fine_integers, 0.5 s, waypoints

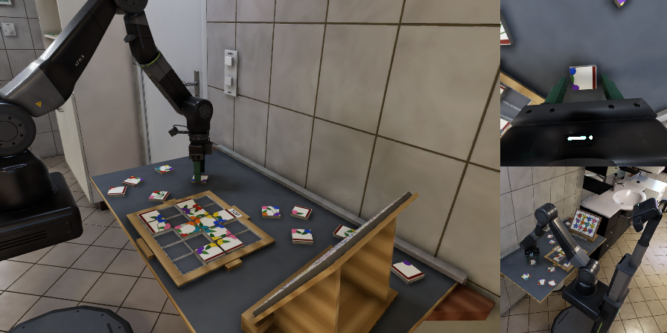R 566 18 39, 0 0 -100, 63 78 0, 66. Base. Camera 98 -869 500, 56 72 -40, 80 -60 4
56580,1772,3891,-10466,-29585,62,6554,0,0,0

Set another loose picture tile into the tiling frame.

56618,1810,2962,-10453,-29584,-16,6554,5,20,1
